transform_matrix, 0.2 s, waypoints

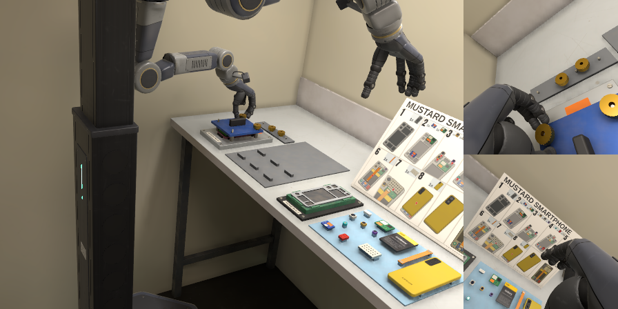R 355 -416 381, 0 0 -100, 100 0 0, 96, tips 15 -12 123, 21 106 124, 4 106 125, -13 107 122, -28 104 102. L 464 265 59, -1 0 -100, -99 -16 1, 29, tips 15 -25 124, 23 -69 125, 7 -69 125, -10 -40 66, -22 -39 60. Base. Camera -490 -1119 679, 51 75 -42, 85 -51 10
right matrix: 0.000 1.000 -0.002 0.355 1.000 0.000 -0.001 -0.416 -0.001 -0.002 -1.000 0.381; gripper: 0.096; thumb: 0.015 -0.012 0.123; index: 0.021 0.106 0.124; middle: 0.004 0.106 0.125; ring: -0.013 0.107 0.122; little: -0.028 0.104 0.102
left matrix: 0.158 -0.987 -0.007 0.464 -0.987 -0.158 -0.002 0.265 0.001 0.007 -1.000 0.059; gripper: 0.029; thumb: 0.015 -0.025 0.124; index: 0.023 -0.069 0.125; middle: 0.007 -0.069 0.125; ring: -0.010 -0.040 0.066; little: -0.022 -0.039 0.060
base: 0.000 0.000 0.000

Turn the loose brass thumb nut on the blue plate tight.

right matrix: 0.000 1.000 -0.001 0.355 1.000 0.000 0.000 -0.415 0.000 -0.001 -1.000 0.381
left matrix: 0.725 -0.689 -0.004 0.465 -0.689 -0.725 -0.004 0.264 0.000 0.005 -1.000 0.059; thumb: 0.014 -0.024 0.124; little: -0.021 -0.039 0.060
base: 0.001 0.000 0.000
